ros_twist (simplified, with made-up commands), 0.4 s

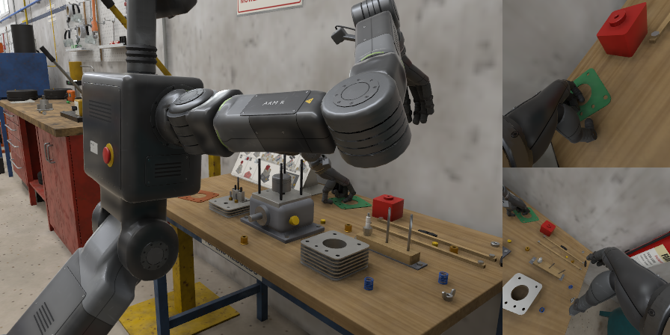R 408 -375 1113, 0 0 -100, 100 0 0, 96, tips 15 -12 123, 21 106 124, 4 106 125, -13 107 122, -28 104 102. L 703 26 756, -1 0 -100, -92 38 1, 23, tips 16 -20 106, 17 -73 107, 6 -43 74, -10 -40 66, -21 -39 60. Base. Camera -352 -892 1233, 58 78 -24, 80 -60 -1

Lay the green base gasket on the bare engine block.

right_twist: {linear: {x: 0.000, y: 0.000, z: 0.000}, angular: {x: 0.00, y: 0.00, z: 0.00}}
right_gripper: {position: 0.096}
right_thumb: {thumb_x: 0.000, thumb_y: 0.000, thumb_z: 0.000}
right_index: {index_x: 0.000, index_y: 0.000, index_z: 0.000}
right_middle: {middle_x: 0.000, middle_y: 0.000, middle_z: 0.000}
right_ring: {ring_x: 0.000, ring_y: 0.000, ring_z: 0.000}
right_little: {little_x: 0.000, little_y: 0.000, little_z: 0.000}
left_twist: {linear: {x: 0.000, y: 0.000, z: 0.000}, angular: {x: 0.00, y: 0.00, z: 0.00}}
left_gripper: {position: 0.014}
left_thumb: {thumb_x: 0.003, thumb_y: -0.009, thumb_z: 0.000}
left_index: {index_x: 0.001, index_y: 0.016, index_z: 0.000}
left_middle: {middle_x: 0.000, middle_y: 0.000, middle_z: 0.000}
left_ring: {ring_x: 0.000, ring_y: 0.000, ring_z: 0.000}
left_little: {little_x: 0.000, little_y: 0.000, little_z: 0.000}
cmd_vel: {linear: {x: 0.000, y: 0.000}, angular: {z: 0.000}}
